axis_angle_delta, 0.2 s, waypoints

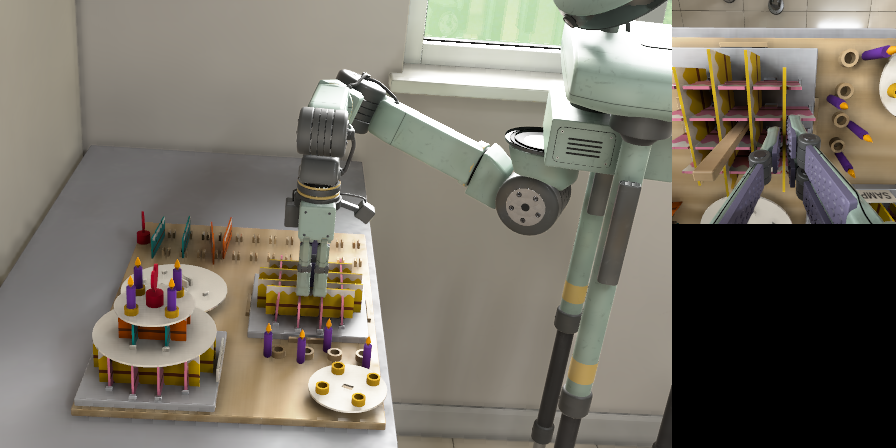R 554 298 891, 0 0 -100, -21 98 0, 6. Camera 336 1499 1570, 14 -89 -43, -98 -19 7

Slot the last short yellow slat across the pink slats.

position: 0.1 -0.4 1.1; rotation: -0.18 0.37 -0.91 0.4; gripper: 0.9
